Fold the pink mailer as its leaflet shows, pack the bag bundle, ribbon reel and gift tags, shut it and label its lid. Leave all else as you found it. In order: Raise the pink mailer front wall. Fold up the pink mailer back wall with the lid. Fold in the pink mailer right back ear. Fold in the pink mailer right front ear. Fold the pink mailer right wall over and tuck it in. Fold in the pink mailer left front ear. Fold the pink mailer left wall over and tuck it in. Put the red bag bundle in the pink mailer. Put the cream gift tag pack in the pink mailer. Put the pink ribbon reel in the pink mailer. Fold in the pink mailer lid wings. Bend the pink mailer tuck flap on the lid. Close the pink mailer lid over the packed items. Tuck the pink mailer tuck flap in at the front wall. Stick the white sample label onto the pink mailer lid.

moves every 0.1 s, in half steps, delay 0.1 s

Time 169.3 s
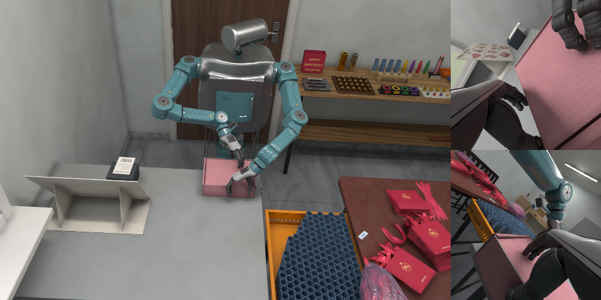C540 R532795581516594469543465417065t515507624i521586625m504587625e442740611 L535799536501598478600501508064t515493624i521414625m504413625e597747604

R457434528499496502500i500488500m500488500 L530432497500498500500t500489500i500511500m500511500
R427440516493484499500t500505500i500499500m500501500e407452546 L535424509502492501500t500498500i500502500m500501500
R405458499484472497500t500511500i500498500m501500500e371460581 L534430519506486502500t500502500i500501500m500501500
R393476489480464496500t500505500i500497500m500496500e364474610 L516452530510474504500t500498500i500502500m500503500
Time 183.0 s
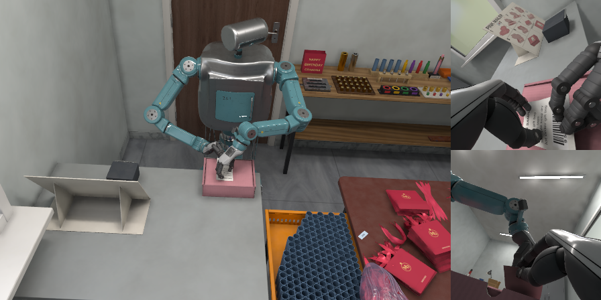C540 R518786575563522426493406466000t514541624i520551625m505553625e426777645 L518789557500600501575500566036t516480624i521428625m504428625e602745604

Lt500497500i500503500m500501500
L502512501t501492499i500506499m500503499
R500500500 L502510501t502489498i500508498m500504499
Lt502492499i500505499
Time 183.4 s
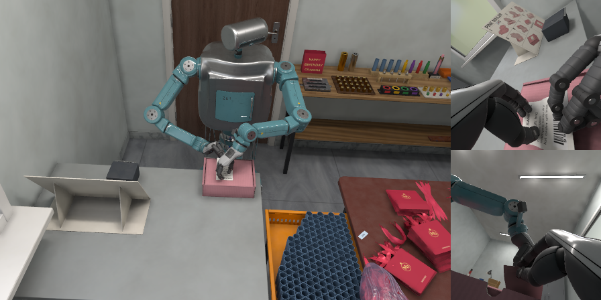C540 R518786576563522426493406466000t514541624i520551626m505552624e426777645 L518791557500600500575500566025t514473623i521433625m504432625e601746605

Rt502508497i500493497 Lt501499500i500500501m500501500
Rt501503499i500498499m500499499 Lt500503501i500497501m500499501
Rt500499500i500501500m500501500 Lt500505501i500496501m500498501
Rt500499500i499501500m500502500 Lt500505502i500495501
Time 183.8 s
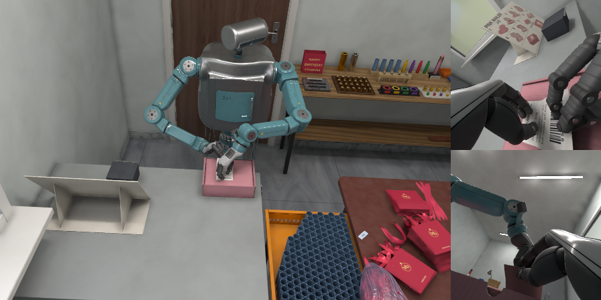C540 R518786576563522426493406466000t515540624i521551626m505553624e426777645 L518791557500600500575500566018t515468623i521436624m504433625e602746605

Rt500498500i500502500m500502500 Lt500506501
Rt500497500i500502500m500503500 Lt500506501m500498500
Rt500494500i500509500m500506500
Rt501493500i500507500m500505501 Lt500504501i500497501
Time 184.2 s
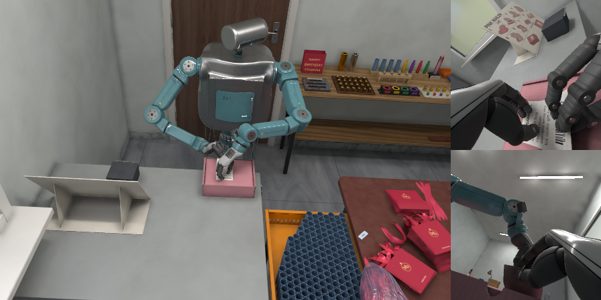C540 R518786576563522426493406466003t514537624i520554626m505555624e426777645 L518791557500600500575500566023t515471623i521434625m504432625e602746605

Rt501494500 Lt500504501
Rt502496500 Lm500499501
Li500497500
Ri501500500 L502508501
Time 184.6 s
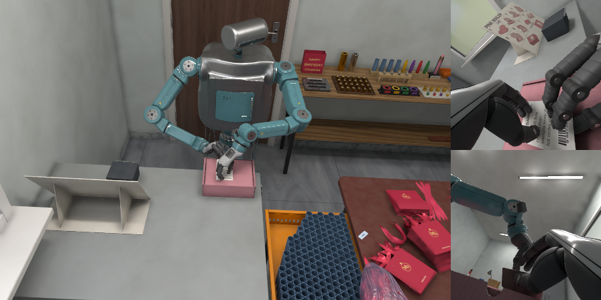C540 R518786576563522426493406466014t514530624i520560626m505560625e426777645 L518791557500600500575500566026t515474624i521434625m504431625e602746605

Rt503499501 L502510501
Rt503500501 L502512501
Rt503501501 L502514501
Rt503502500
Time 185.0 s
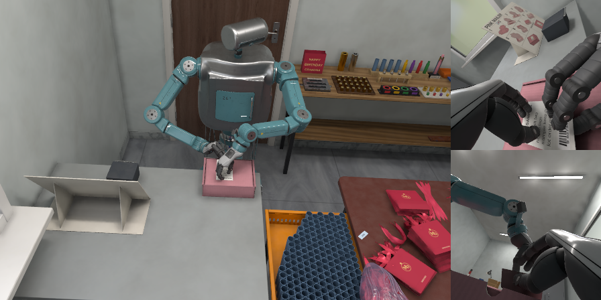C540 R518786576563522426493406466016t514529625i521560626m505560625e426777645 L518791557500600500575500566028t515474624i521432625m504432625e602747605

Rt503503500
R502498504
R501496514t503503500
R499494531
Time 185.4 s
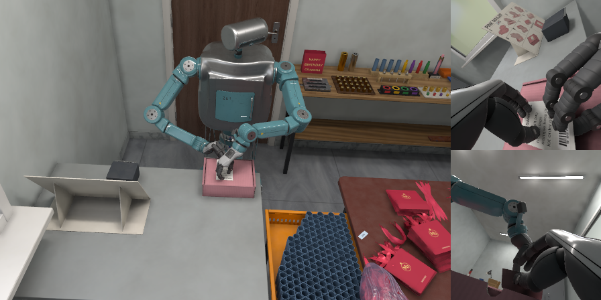C540 R518786576563522426493406466015t514530625i521560626m505560625e426777645 L518791557500600500575500566028t515474624i521432625m504432625e602747605

R490492547t504505499
R458492548 L502500501
R429492539t499502499 L503486505
R421490529t498500500e438452531 L502478525t500501500i500499500
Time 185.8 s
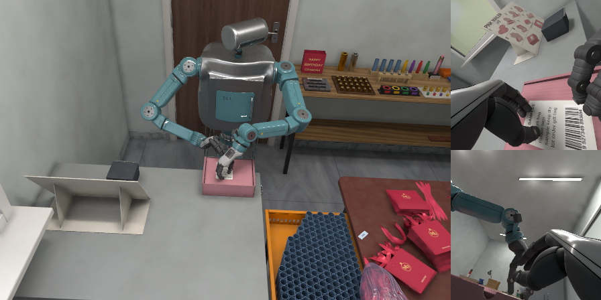C540 R512784585563522426493406466011t518533624i521560626m505560625e421776651 L518791557500600500575500566029t515475624i521431625m504431625e601747605

R433490522 L502480549
R461494511 L502492547
R487500502 L500500524
R498502499
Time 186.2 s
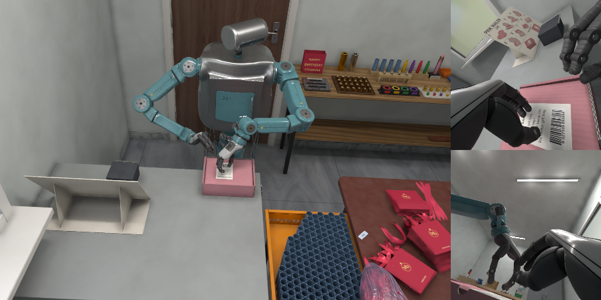C540 R501782589563522426493406466012t516533625i521560626m505560625e411767656 L518788565500600500575500566031t515476624i521430625m504431626e605746605

hold
L500500500
R500500500 L499500513
R498500499500498500500 L500502527
L500512527
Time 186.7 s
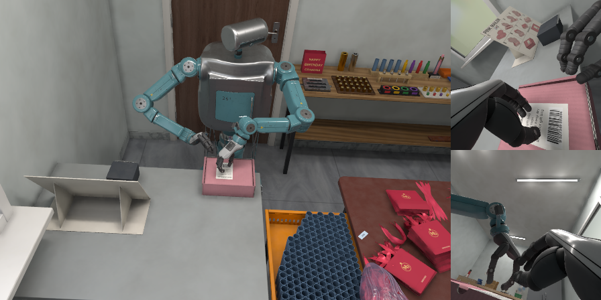C540 R501783589563522426493406466012t516533625i521560626m505560625e411767656 L518788566500600500575500566031t515476624i521430625m504431626e605747605

R500500500 L501520514
L499524504
L499522502
L499514502
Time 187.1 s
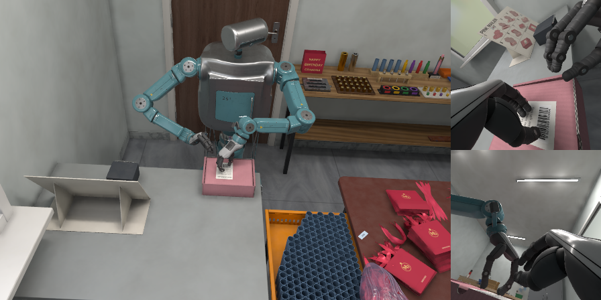C540 R501783589564522426493406466012t516533625i521560626m505560625e411767656 L518791570500600500575500566031t515476624i521430625m504431626e606749606

hold
L502512501i501499501m500498501
hold
hold
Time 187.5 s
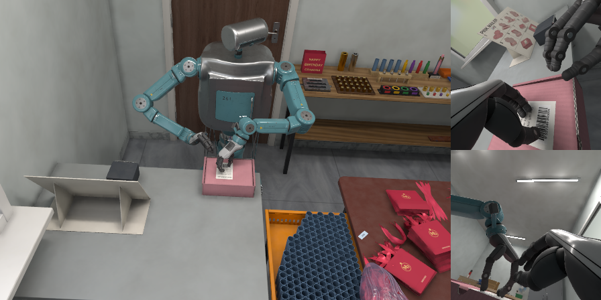C540 R501783589564522426493406466012t516533625i521560626m505560625e411767656 L518792570499600500575501566030t515476624i521431625m504432625e607749607

R485484502i500501500m499501500 L502496501t500501500m500497501
R466468505t500494500i500506500m499507500 L506476502
R450450509t500488500i500512500m500512500 L523458501
R443442511t500484500i500516500m500514500 L548450502m500501500
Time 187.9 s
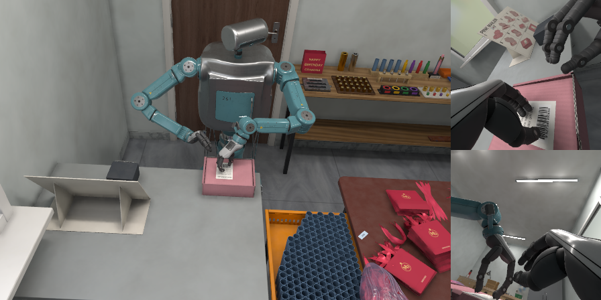C540 R499780589564522426493406466012t516533625i521561626m504560625e408764658 L519791570500600500575500566032t515476624i522430626m504430626e607748606

R450446509t500482500i500517500m500515500 L575452502
R459458507t500484500i500515500m500516500 L594458502e582472524
R478476504500500500500 L601462503e584472531
L601460503e583474538
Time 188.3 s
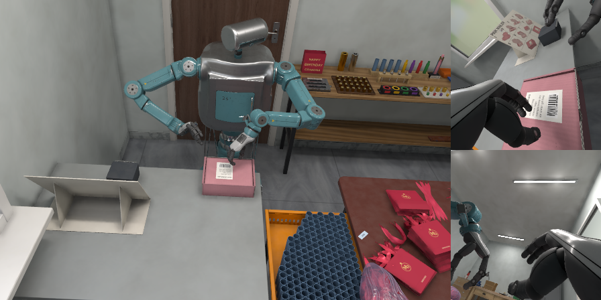C540 R487769591564522426494406466054t515512625i521582626m504580625e400752664 L533780571500600500575500566032t515477624i522430626m504430626e620743609

L600462505e581474544
L597464505
L584466501
L565474501
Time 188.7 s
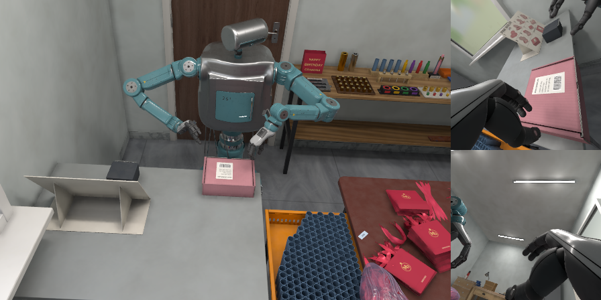C540 R486767591564522426494406466064t515507625i522586626m504586625e399750665 L552773572500600500575500566032t515477624i522430626m504430626e637738619

L537486500
L513496501
hold
hold
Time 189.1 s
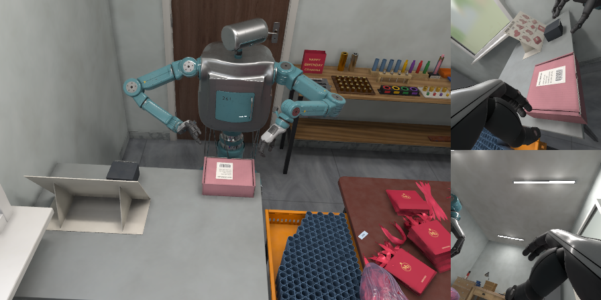C540 R486767591564522426494406466064t515507625i521586626m504586625e399750665 L563768572500600500575500566032t515477624i522430626m504430626e643736623

hold
hold
hold
L500500500
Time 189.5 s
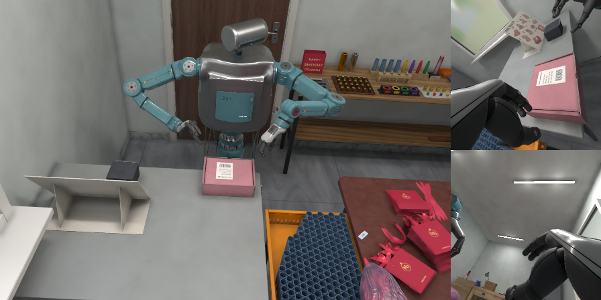C540 R486767591564522426494406466064t515507625i521586626m504586625e399750665 L563768572500600500575500566032t515477624i522430626m504430626e643736623

hold
hold
hold
hold
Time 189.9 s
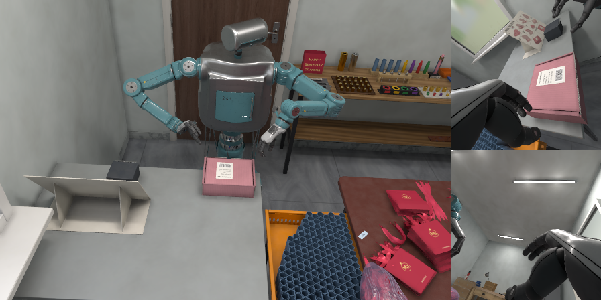C540 R486768591564522426494406466064t515507625i522586626m504586625e399750665 L563768572500600501575500566032t515477624i522430626m504430626e643736623

done
